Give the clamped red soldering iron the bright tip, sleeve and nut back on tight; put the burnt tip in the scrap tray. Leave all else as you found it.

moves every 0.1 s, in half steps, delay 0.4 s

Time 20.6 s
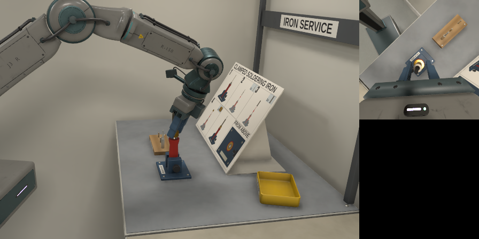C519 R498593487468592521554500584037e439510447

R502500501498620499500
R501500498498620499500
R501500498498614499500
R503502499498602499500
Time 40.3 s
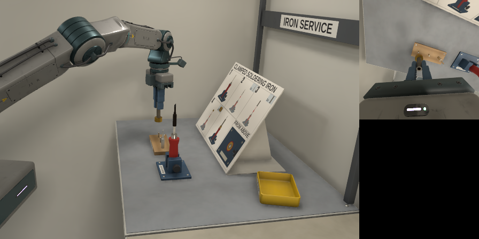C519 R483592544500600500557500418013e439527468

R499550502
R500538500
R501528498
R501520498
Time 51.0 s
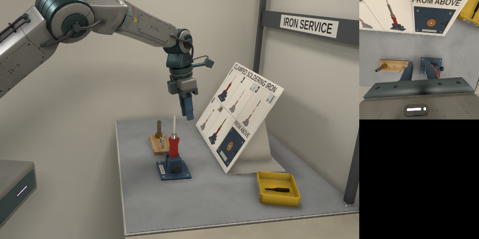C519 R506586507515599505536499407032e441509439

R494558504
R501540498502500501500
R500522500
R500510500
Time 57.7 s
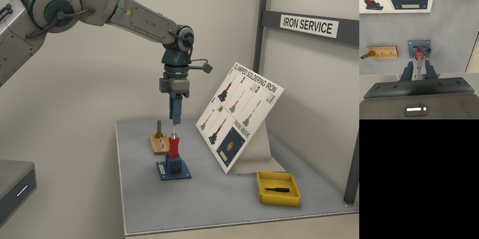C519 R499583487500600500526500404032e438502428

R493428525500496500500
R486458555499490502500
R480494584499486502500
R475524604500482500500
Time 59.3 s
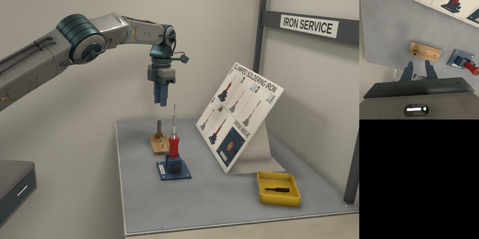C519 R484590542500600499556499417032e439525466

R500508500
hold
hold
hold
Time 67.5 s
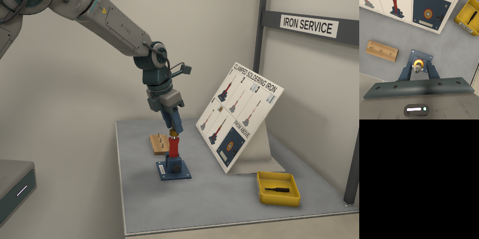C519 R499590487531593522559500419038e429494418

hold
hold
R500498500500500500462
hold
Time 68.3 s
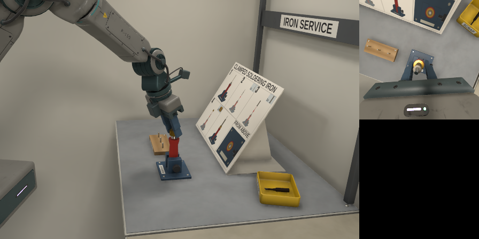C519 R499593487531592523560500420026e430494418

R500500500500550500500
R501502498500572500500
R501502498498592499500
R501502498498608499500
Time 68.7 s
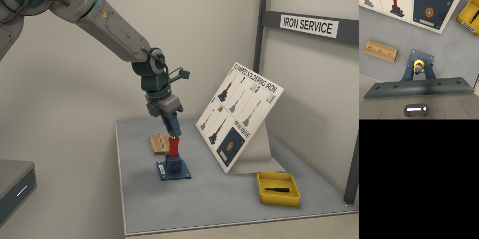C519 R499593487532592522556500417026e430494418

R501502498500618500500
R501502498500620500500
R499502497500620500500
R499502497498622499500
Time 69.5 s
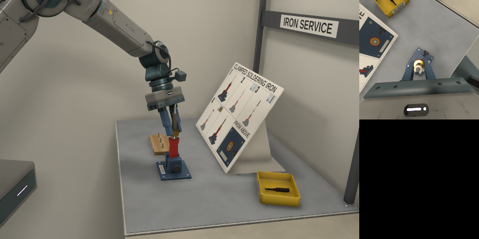C519 R499593487527592473428500430026e426497447

R498502499500620500500
R498502499500622500500
R497500501497622501500
R499500502497622501500
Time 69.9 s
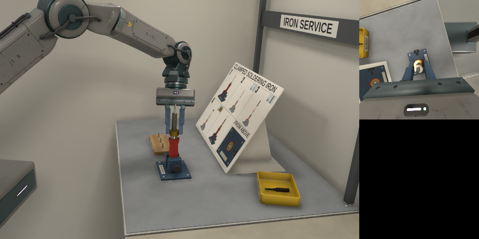C519 R499593486497592462400500509026e434510457

R499500502499620502500
R499500502500620500500
R501500503498620499500
R501500503497622501500
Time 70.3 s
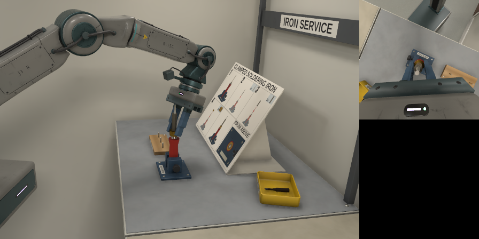C519 R498593487468592477442500582026e442520457

R501500503499622502500
R501500503499620502500
R501500503497620501500
R503502503497620501500
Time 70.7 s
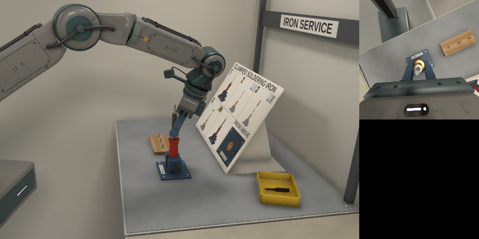C519 R498593487463592509524500597026e443516450

R503502503497620501500
R503502503497620501500
R502502501499620502500
R502504501499620502500e428474544
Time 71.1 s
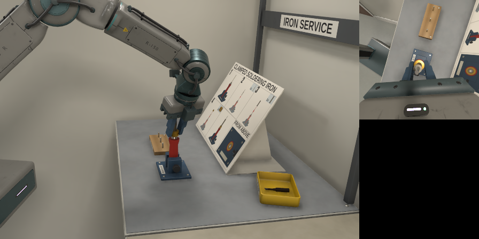C519 R498593487483592535589500545026e434503445

R502504501499614502500
R500504500499602502500
R500504500499584502500
R500504500499564502500
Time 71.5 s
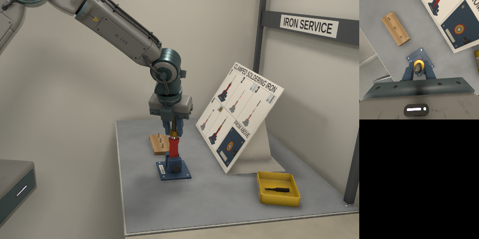C519 R499593487515592536592500462026e420493447

R499504502499540502500
hold
R499504502
R499504502499500502500
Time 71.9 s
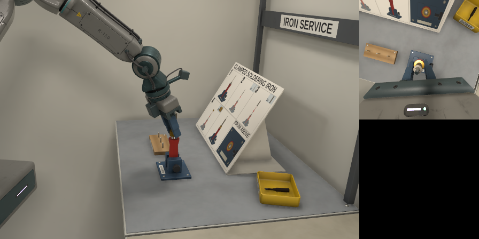C519 R499593487535592519547500412026e407492459

hold
R499504502499498502500
R499504502499498502511
hold
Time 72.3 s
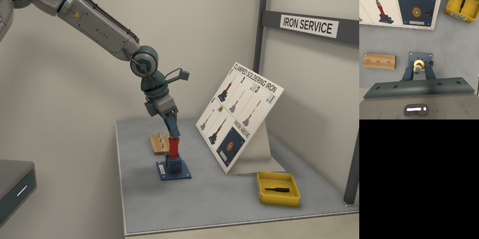C519 R499593487537592514536500407026e404494464

R500502500
hold
R501498498500488500500
R500496500500472500500
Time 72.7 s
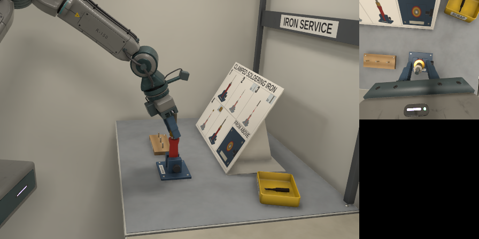C519 R499593487537592514535500406037e404494465

R501494498500450500500
R500496500502430501500
R499498502502408501500
R499498502502392501500
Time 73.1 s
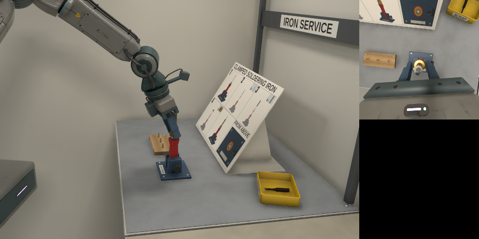C519 R499593487536592516541500409037e404494464

R497498501502382501500
R498500499502378501500
R498500499503378499500
R498500499503380499500
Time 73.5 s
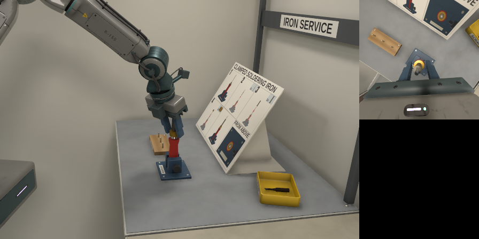C519 R499593487522592531582500443037e413491452

R498500499502380501500e566560507
R499502497502380501500
R496502499502380501500
R497500497500380500500
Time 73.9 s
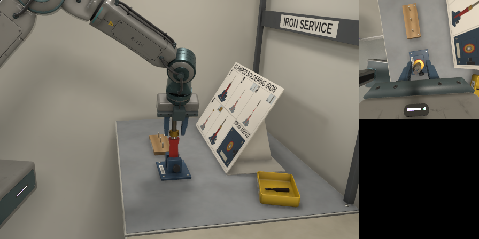C519 R499593487491592537597500524037e427497444

R499500497500380500500
R498502499500380500500
R498502499502380501500
R499500497502380501500
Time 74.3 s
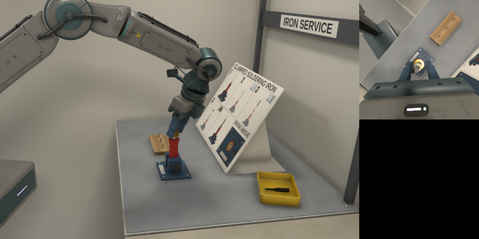C519 R498593487465592518545500589037e440510446

R501500498500380500500
R501500498501380498500
R500500500501380498500
R501500498500378500500
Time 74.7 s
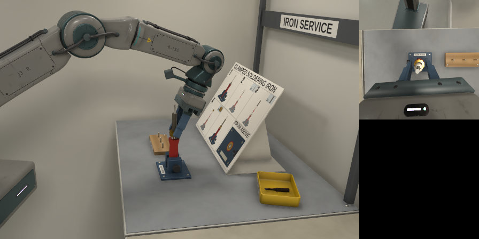C519 R498593487464592485462500592037e444520453

R502500501500378500500
R502500501502380501500
R501498498502380501500
R503498499500380500500
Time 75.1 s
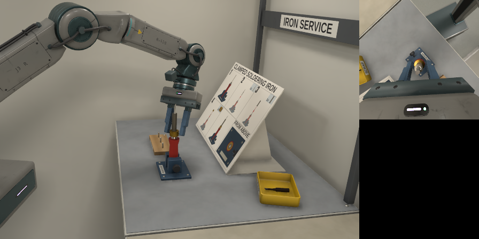C519 R499593487488592463405500531037e439516458

R502500501500380500500
R501500503502380501500
R499500502502380501500
R499500502502380501500
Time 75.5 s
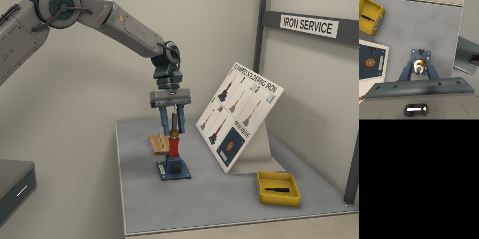C519 R499593487520592467415500448037e430504453

R501500503502386501500
R502500501502398501500
R502498501503416499500
R500498500503436499500
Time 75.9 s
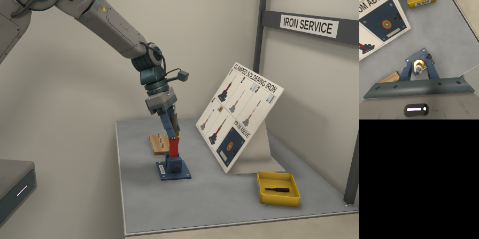C519 R499593487538592493484499401037e424494440

R500500500502460501500
R500500500500482500500
hold
hold
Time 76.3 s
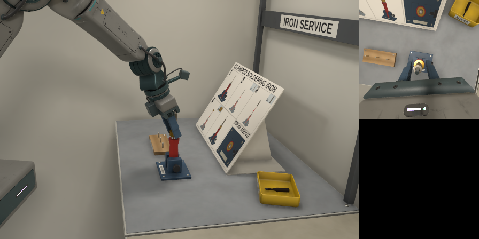C519 R499593487534592519549500413037e427493423

hold
R501500498500500500463
R500500500
hold
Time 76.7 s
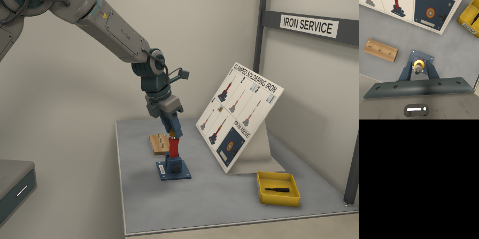C519 R499593488532592523560500420037e430494418

hold
R500500500500510500500
R500500500499526502500
R500502500499550502500
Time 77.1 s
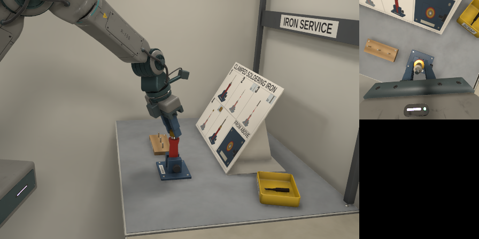C519 R499593487532592523560500420025e430494418

R500502500500572500500
R500502500500590500500
R498502499499606502500
R498502499499618502500
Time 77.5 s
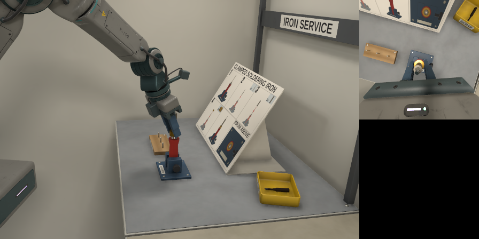C519 R499593487534592519549500413025e429493420

R498502499498622499500
R498502499498620499500
R498502499500620500500
R498502499499620502500
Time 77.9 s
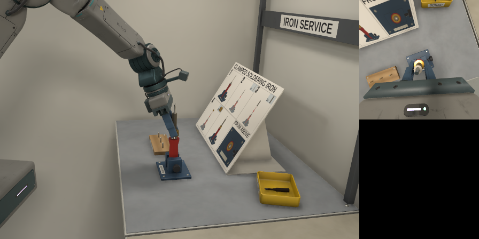C519 R499593487538592494484500401025e424492436

R498502499499622502500
R497502501500622500500
R497502501500620500500
R497500501500620500500
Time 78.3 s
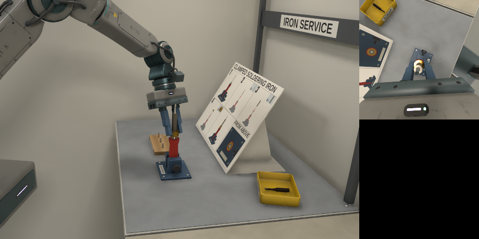C519 R499593487521592467415500448025e427500450

R499500502499620502500
R499500502499620502500
R499500502500620500500
R501500503500620500500
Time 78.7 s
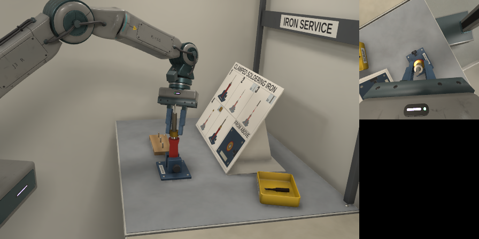C519 R498593486488592463405500530025e436513458

R501500503499622502500
R501500503497622501500
R502500501497620501500
R502500501497620501500
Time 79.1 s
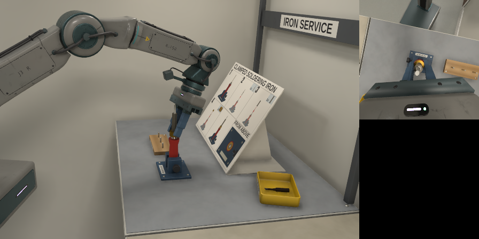C519 R498593487465592485461500592025e443520456

R502500501497622501500
R504500501499622502500e442438489
R502500501499620502500
R502500501497620501500
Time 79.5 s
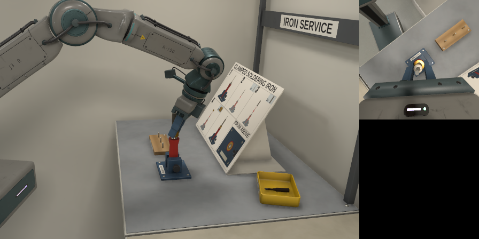C519 R498593487465592517544500590025e441513448

R502500501497620501500
R503500499499620504500
R503502499499620504500
R501502498499614502500
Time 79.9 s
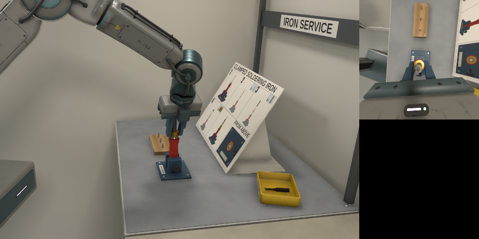C519 R499593487491592538597499525025e430500445

R501502498499602502500
R501502498499584502500
R499502497499564502500
R498502499499540502500
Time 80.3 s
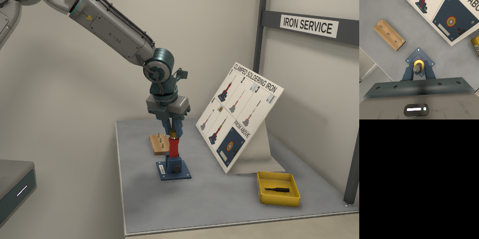C519 R499593487523592532582500443025e416492449

R498502499499518502500
hold
hold
R498502499499500502511
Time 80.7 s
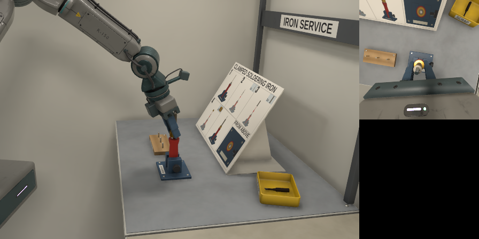C519 R499593487536592516540500408025e406493461

hold
hold
hold
R501498498500496500500
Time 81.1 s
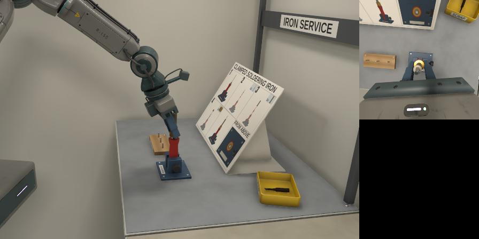C519 R499593487537592514536500407025e404493464

R500498500500482500500
R500500500500462500500
R500500500500440500500
R500498500502420501500
R499496502502400501500e558502440
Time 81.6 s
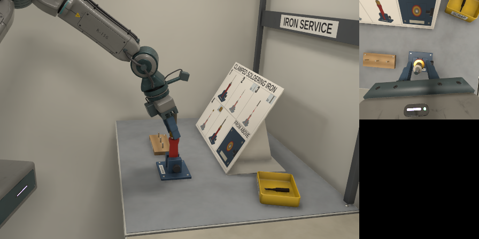C519 R499593487536592514537500407036e404493464

R499498502502386501500
R499500504502380501500
R500500500503378499500
R499500497503378499500
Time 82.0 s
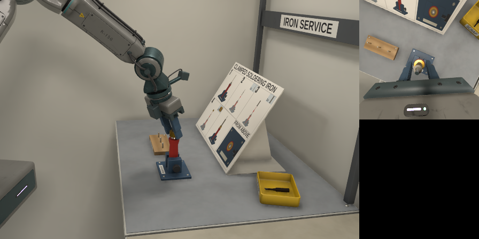C519 R499594487528592526570500428036e411491454

R496500499502378501500
R496500499502380501500
R498500499502380501500
R499500497502380501500
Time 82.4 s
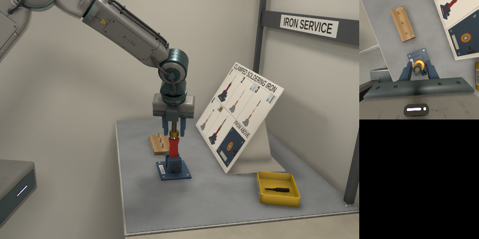C519 R499593487499592538600500503036e425496446

R499502497500380500500
R499502497500380500500
R498500499500380500500
R498500499502380501500
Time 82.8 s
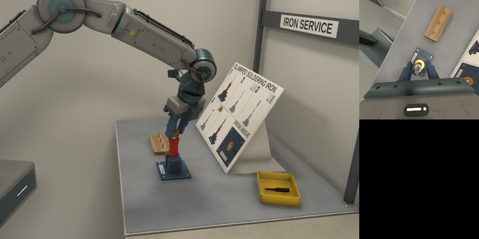C519 R498593487470592524563500578036e438508446

R499500497502380501500
R501500498502380501500
R503500499501380498500
R500502500501380498500e455452511
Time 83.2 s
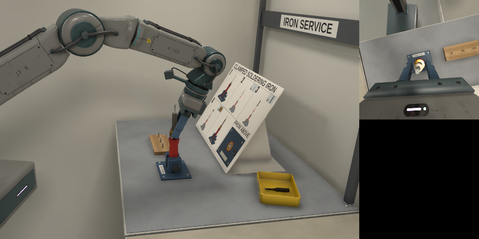C519 R498594487462592493482500598036e444520452

R500500500500380500500
R502498501500380500500
R503498499502380501500
R501500498502380501500
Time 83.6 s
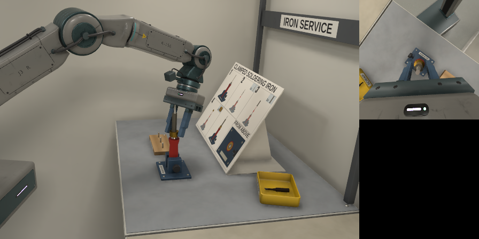C519 R499594487480592467414500551036e440518457

R502500501501380498500
R501500503501380498500
R501500503502380501500
R501500503502380501500
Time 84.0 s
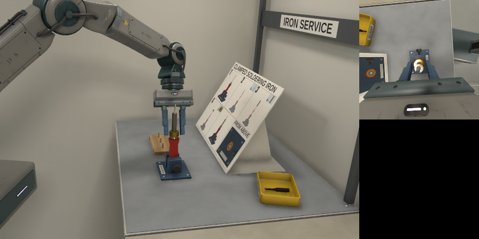C519 R499594487512592463405500468036e431506455

R501500503502382501500
R499498502502390501500
R500498500502406501500
R502500501500426500500
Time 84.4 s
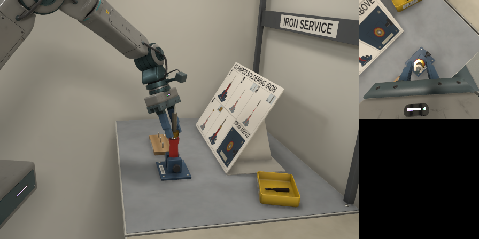C519 R499594487536592485463500407036e425495442

R501500503500448500500
R499500502502470501500
hold
R501500498
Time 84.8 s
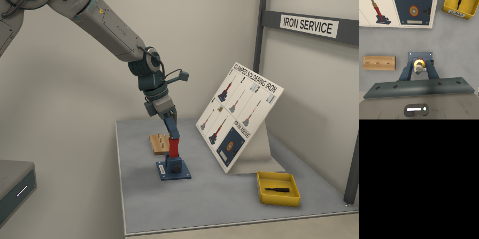C519 R499594487536592515538500407036e426492425

hold
R501500498500502500464
hold
hold
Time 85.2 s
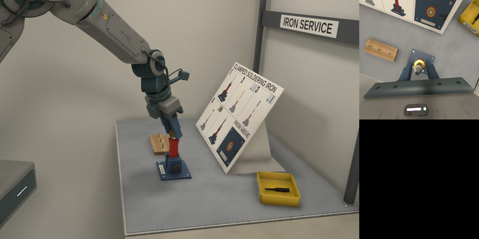C519 R499594488531592524560500420036e430495418

hold
R499500502500502500500
R500500500498516499500
R501500498498536499500
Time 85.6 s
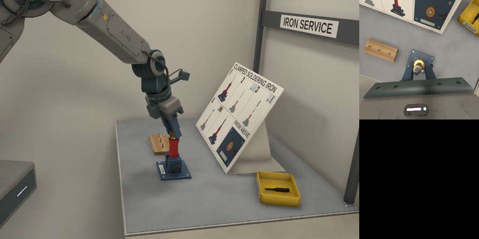C519 R499594487531592523559500420026e430495418

R501500498500562500500
R501502496500582500500
R501502496497600501500
R501502496497614501500
R499502496498620499500
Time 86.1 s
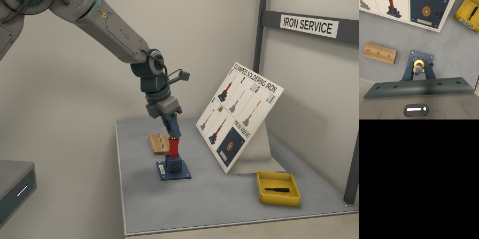C519 R499594487534592519549500413026e428493422

R499502496498622499500
R499502497498622499500
R499500497498622499500
R499500497498622499500
